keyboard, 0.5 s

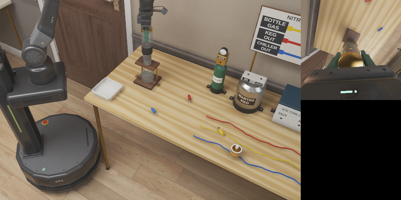R -24 873 1305, 0 100 0, -5 0 -100, 65. Base. Camera 1184, 0 72 70, 100 1 0

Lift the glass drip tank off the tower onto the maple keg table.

> e31 z6
